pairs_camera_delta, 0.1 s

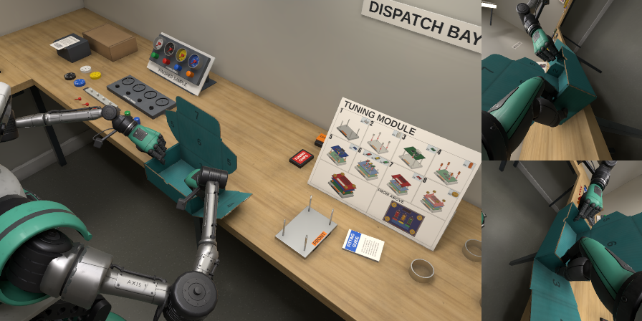R -116 112 1285, 18 58 79, -67 -52 53, 0, tips 15 40 125, 16 55 126, 7 43 74, -10 40 66, -21 39 59. L -266 1 1412, 43 59 68, -71 -25 66, 0, tips 14 -37 122, 16 -56 123, 7 -46 62, -10 -43 56, -22 -42 51. Base. Camera 1886, 0 -73 -68

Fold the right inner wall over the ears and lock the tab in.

R: position x=-1 y=+1 z=+8 rotation rx=-0.5 ry=-1.9 rz=-2.4 thumb thumb_x=+2 thumb_y=+17 thumb_z=-7 index index_x=+3 index_y=-16 index_z=-7 middle middle_x=+0 middle_y=+0 middle_z=-3 ring ring_x=+0 ring_y=+0 ring_z=-3 little little_x=+1 little_y=+0 little_z=-3 | L: position x=+0 y=+14 z=+12 rotation rx=-0.3 ry=-0.4 rz=+1.0 thumb thumb_x=+2 thumb_y=-12 thumb_z=-4 index index_x=+1 index_y=+10 index_z=-4 middle middle_x=+0 middle_y=+1 middle_z=+0 ring ring_x=+0 ring_y=+0 ring_z=+0 little little_x=+0 little_y=+0 little_z=+0 | base forward=+0 left=+0 turn_left=+0.0
